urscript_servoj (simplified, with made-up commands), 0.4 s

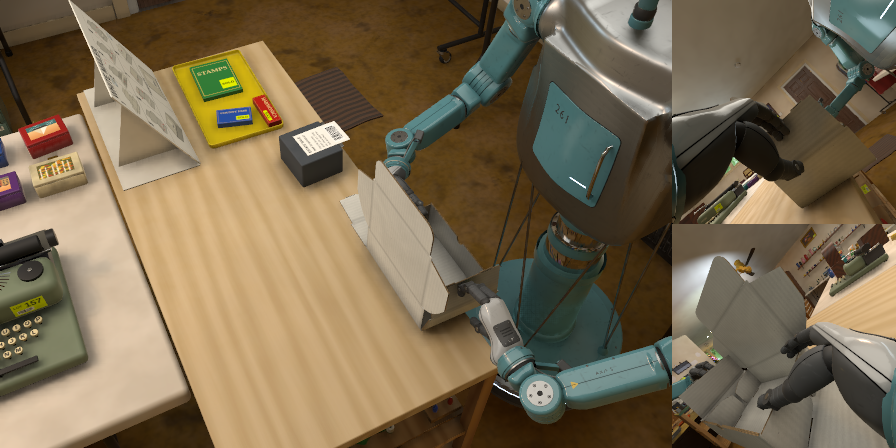R joints 3 22 -12 93 117 -39 -17, 451 -107 838, 3 100 -9, 100 -2 8, 75, tips 16 2 126, 21 91 126, 6 93 125. L joints 52 46 -67 68 -18 72 67, 466 160 864, -1 -79 -62, 1 62 -79, 46, tips 15 -16 124, 21 -77 125, 5 -77 125. Torso joints 277. Base. Camera 994 656 1899, -29 -58 -76, -89 45 -1
right: servoj([0.0542, 0.3921, -0.2133, 1.6262, 2.0498, -0.6877, -0.2884])
right: rq_move(57)
right: set_thumb([0.016, 0.002, 0.126])
right: set_index([0.021, 0.091, 0.126])
right: set_middle([0.006, 0.093, 0.125])
left: servoj([0.9144, 0.8099, -1.1667, 1.1916, -0.3187, 1.2544, 1.1657])
left: rq_move(133)
left: set_thumb([0.015, -0.016, 0.124])
left: set_index([0.021, -0.077, 0.125])
left: set_middle([0.005, -0.077, 0.125])
set_torso([0.277])
set_base([0.000, 0.000, 0.0000])

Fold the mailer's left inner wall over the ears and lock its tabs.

right: servoj([0.0562, 0.3944, -0.2176, 1.6198, 2.0473, -0.6854, -0.2790])
right: set_thumb([0.015, 0.002, 0.126])
right: set_index([0.021, 0.092, 0.126])
right: set_middle([0.004, 0.094, 0.126])
left: servoj([0.9160, 0.7582, -1.1855, 1.2622, -0.3491, 1.1306, 1.1907])
left: rq_move(132)
left: set_index([0.021, -0.078, 0.125])
left: set_middle([0.005, -0.078, 0.125])
